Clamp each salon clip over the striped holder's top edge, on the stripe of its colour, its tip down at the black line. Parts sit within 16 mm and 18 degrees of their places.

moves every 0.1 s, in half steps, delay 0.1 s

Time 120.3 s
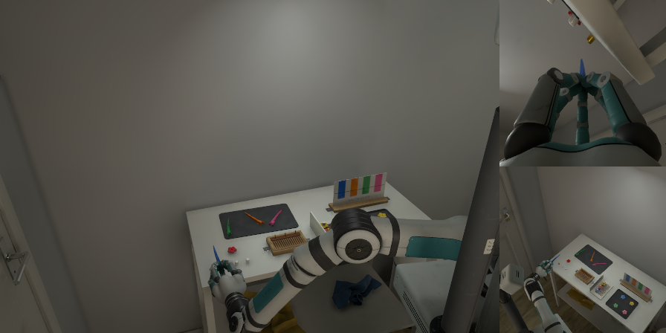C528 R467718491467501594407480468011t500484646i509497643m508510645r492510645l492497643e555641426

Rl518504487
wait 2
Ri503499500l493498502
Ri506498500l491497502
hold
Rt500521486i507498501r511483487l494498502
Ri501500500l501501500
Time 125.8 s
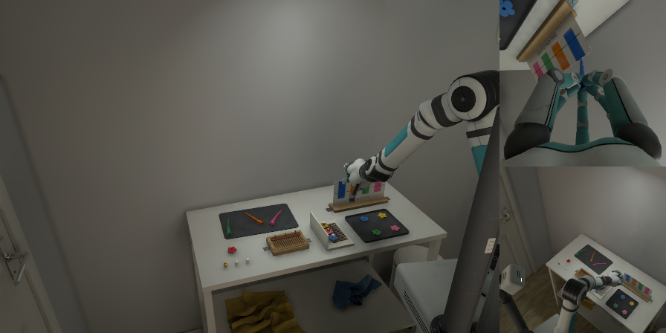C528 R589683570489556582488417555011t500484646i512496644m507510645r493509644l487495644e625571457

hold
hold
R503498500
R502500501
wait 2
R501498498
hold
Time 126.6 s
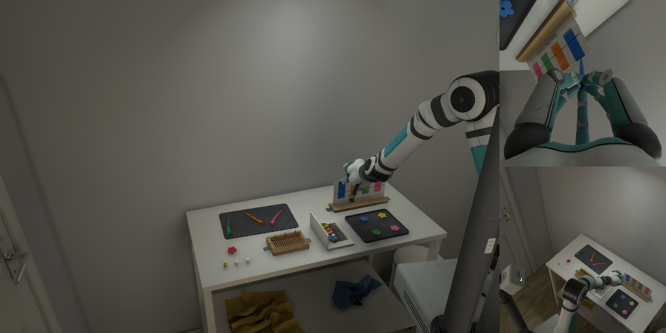C528 R589683570489556582488417555011t500484646i512496644m507510645r493509644l487495644e625572458

hold
R503500500
R504500498
R503502497
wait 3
R503500500
R503502497
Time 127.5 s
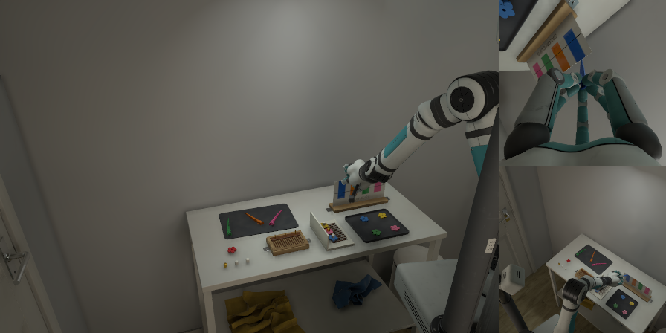C528 R589684570489556582488417555010t500484646i512496644m507509645r493509644l487495644e624572458

R503504497
hold
hold
R503500500
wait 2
R502494504494500498500
R501490508490500497500
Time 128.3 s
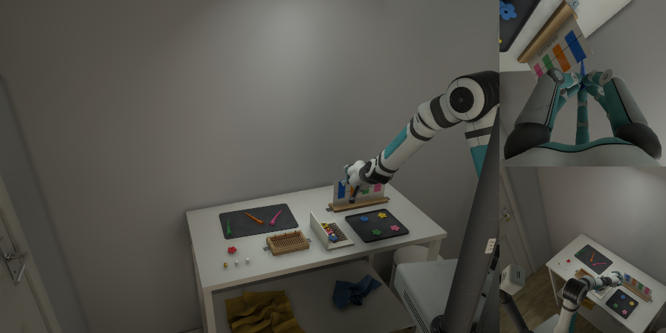C528 R589685569490556582488417555010t500484646i512495644m507509645r493509644l487495644e624572458

R501490508487500497500
R499490510487500497500
R499490510487500497500
R498490512488500498500
R500490513488500498500
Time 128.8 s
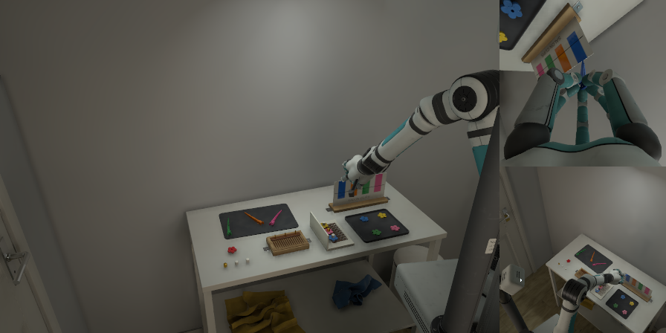C528 R588682571492565575486425564010t500484646i512496644m507509644r493509644l487495644e625571457

R498492512488500498500
R498496509491498498500
hold
hold
hold
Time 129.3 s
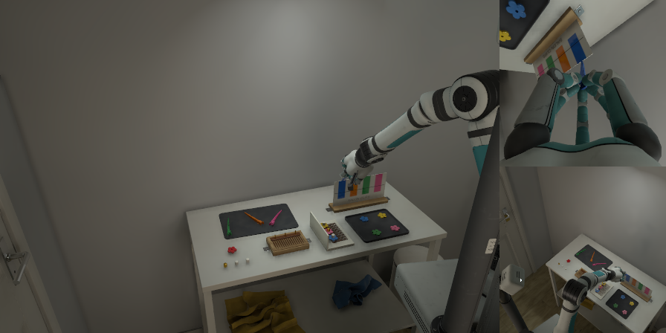C528 R588681573492571570484429569010t500484646i512496644m507509644r493509644l487495644e626571458

R502504504
R503504505
Ri498501499l501501500
R503498500i496501499r510487489
Ri495502498
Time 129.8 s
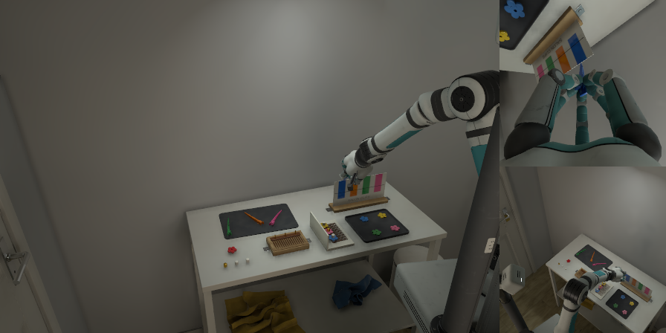C528 R588682574492571570484429569004t500487644i512496644m506506643r494506642l487496644e625572458

Ri494502498
Ri493502497m490488490
Ri493501496r511488489
R503494497
R503484497e500486500
R501470498e499472502
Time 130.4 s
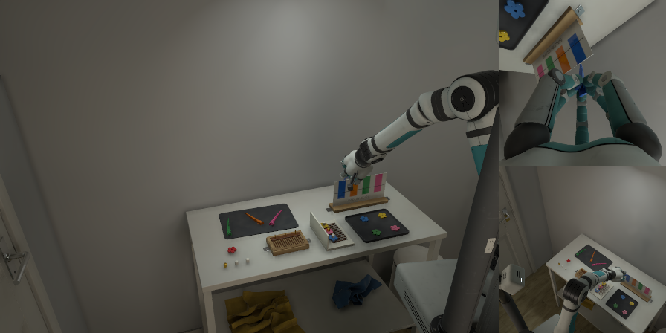C528 R588681574492571570484429569004t500487644i511498644m505506643r494506642l487496644e625571458

R501458498e499462502
R503448497i500498500e501458496
R503448497i500497500l503501499e501458496
R501456498i500496499l504502498e500460500
R503460500i499497498l505502498e497462503
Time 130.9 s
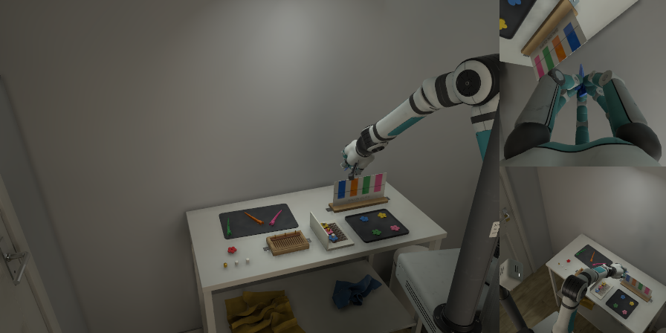C528 R588669573492571570484429569004t500487644i512495644m506506643r494506642l487496644e626559457

R503460500i498499497l505502497e499460502
R503456497i497501498l505501497e500460500
R503458497e499460502
R503458497i498503501l500499500e499460502
R501460498i497505501l499498501e499460502
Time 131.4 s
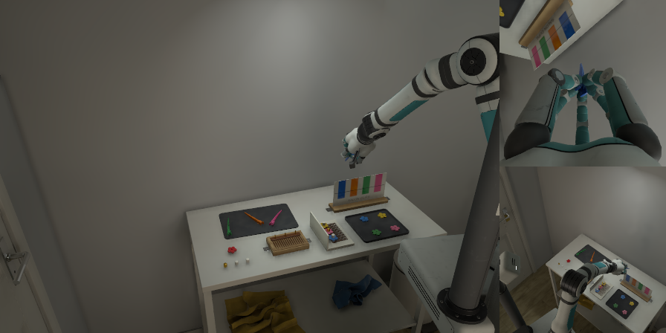C528 R588658574492571570484429569004t500487644i512494643m506506643r494506642l488497644e626548457

R501460498i495507500l500497501e497462503
R503468497i494506498l501498500e496464507
R504480498i494503497l502499499e496476507
Ri496499496l501501499
hold
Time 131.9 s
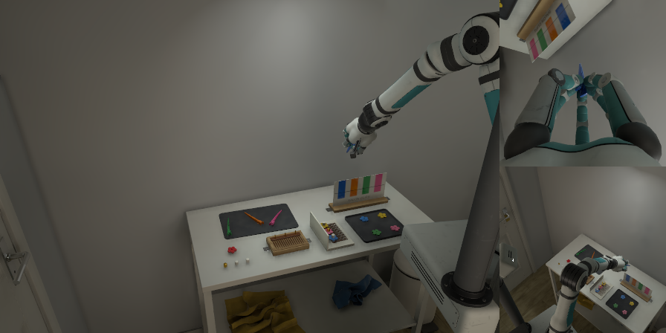C528 R588650574492571570484430569004t500487644i511500645m505507643r494506643l487494645e625540459

hold
hold
hold
B503501500
B511503500
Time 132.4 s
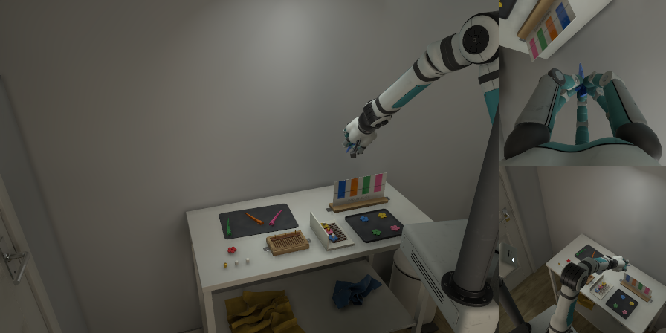C528 R588650574492571570484429569004t500487644i511499643m506506643r494506643l487495645e625540459

R500500500 B522507500
B532511500
B538513500
B541513500
B541513500
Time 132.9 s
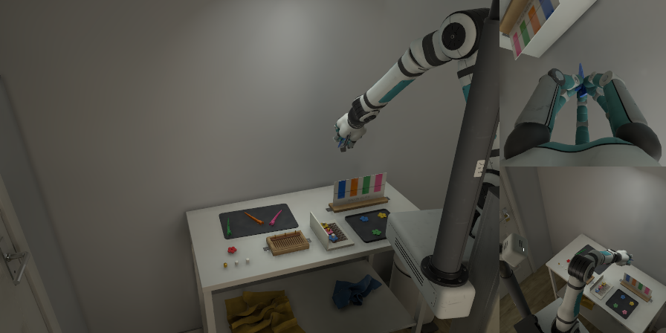C528 R580651591492571570484429569004t500487644i511499643m506506643r494506643l487495645e618541476

B536512500
B528509500
B518506500
hold
hold
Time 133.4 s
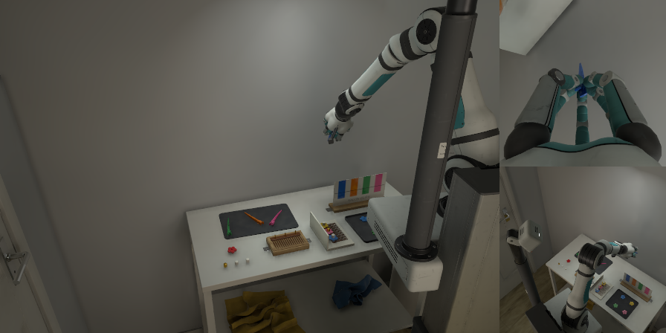C528 R575651604492571570484430569004t500487644i511499643m506506643r494506643l487495645e613540488

hold
hold
hold
R502500501
hold
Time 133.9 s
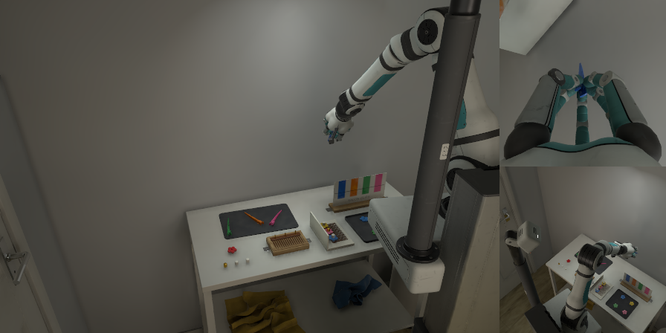C528 R575651604492571570484430569004t500487644i511499643m506506643r494506643l487495645e613540488

hold
hold
hold
R500512494495502493500
R496528489490502487500
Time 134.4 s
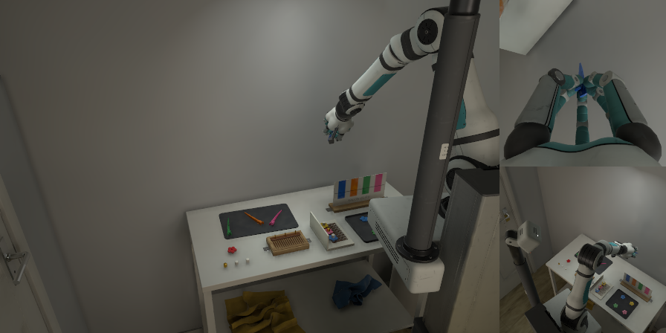C528 R575651603494572569483431570004t500487644i511499643m506506643r494506643l487495645e612541489

R494538485484502482500
R493542484477502481500
R494548482473502482500
R494550482469500487500
R494548482464498493500
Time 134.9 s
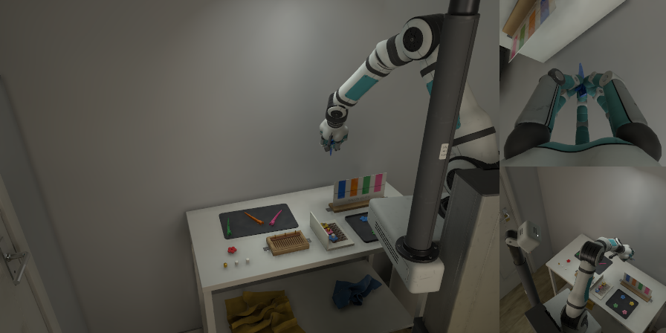C528 R574665599508585552474451584004t500487644i511499643m506506643r494506643l487495645e606547496

R494548482460496501500
R494548482458494507500
R496548483457492514500
R496550483458490525500
R497552482459490533500
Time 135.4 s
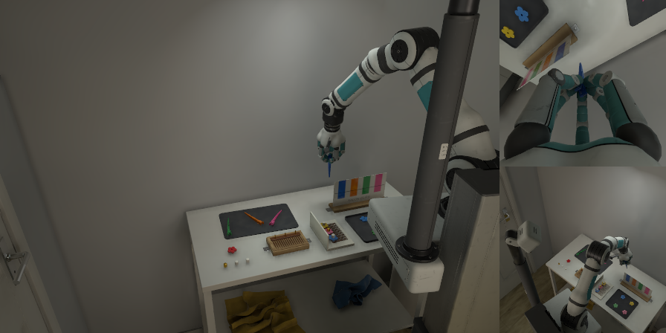C528 R571679593497599515471485594004t500487644i511499643m506506643r494506643l487495645e606556508

R503554484461490543500
R507556485463490553500
R519550493474496549500
R534536503486504535500
R533520504493506520500
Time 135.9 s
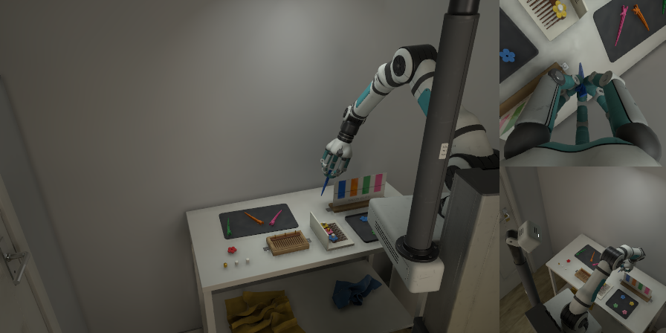C528 R573693591459590487469499595004t500487644i511499643m506506643r494506643l487495645e615570523

R518508500
hold
hold
hold
R507496501
